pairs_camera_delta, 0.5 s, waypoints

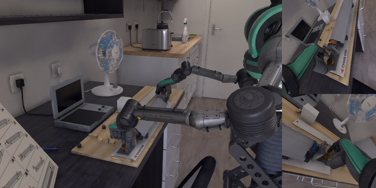R 120 26 1346, -7 92 39, -87 -25 42, 15, tips 14 26 125, 16 68 125, 6 45 63, -10 43 56, -22 42 51. L -56 189 880, -2 91 41, 33 39 -86, 15, tips 15 -28 125, 14 -71 125, 6 -45 63, -10 -43 56, -22 -42 51. Base. Camera 511, 0 -94 -33

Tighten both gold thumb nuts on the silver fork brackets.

R: position x=+1 y=+1 z=+1 rotation rx=-0.9 ry=-40.6 rz=-14.9 grip=+4 thumb thumb_x=+0 thumb_y=-4 thumb_z=+0 index index_x=-1 index_y=+3 index_z=+0 middle middle_x=+0 middle_y=-1 middle_z=+9 ring ring_x=+1 ring_y=-3 ring_z=+6 little little_x=+1 little_y=-2 little_z=+6 | L: position x=+2 y=+1 z=+3 rotation rx=-1.2 ry=-42.0 rz=-14.0 grip=+6 thumb thumb_x=+1 thumb_y=+7 thumb_z=-1 index index_x=+1 index_y=+0 index_z=+0 middle middle_x=+0 middle_y=+1 middle_z=+10 ring ring_x=+0 ring_y=+3 ring_z=+9 little little_x=+1 little_y=+2 little_z=+8
